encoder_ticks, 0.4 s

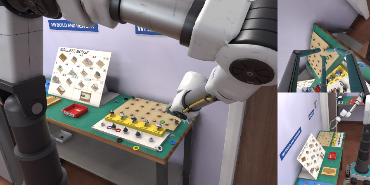R joints 35 76 -87 114 1 -14 -86, 497 -256 71, 56 42 -71, -81 11 -57, 25, tips 0 -19 199, 16 9 199, -16 9 199. Torso joints 486. Camera -267 -622 545, 73 55 -40, 58 -81 -5
2448,2911,1060,3348,2064,1893,1074,25,0,-19,199,16,9,199,-16,9,199,486

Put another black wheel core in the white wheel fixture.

2679,2854,918,3437,2408,1608,848,25,0,-19,199,17,9,200,-16,9,199,487
